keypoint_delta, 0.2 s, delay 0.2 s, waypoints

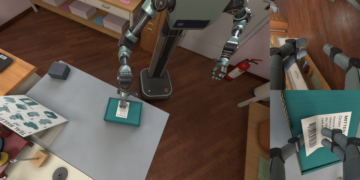R -25 808 286, -5 96 -29, -15 -29 -94, 26, tips 0 -24 146, 12 19 147, -12 19 146. L 660 746 488, -28 60 -75, -5 77 63, 30, tips 0 24 145, 12 -23 147, -12 -23 147. Base. Camera 914, 6 90 44, 100 -7 0

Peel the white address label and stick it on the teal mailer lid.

R494499464514500580506520534t500487498i500509500m500509500 L500500500501497497501504503t500501500i500500500m500499500 B500500500
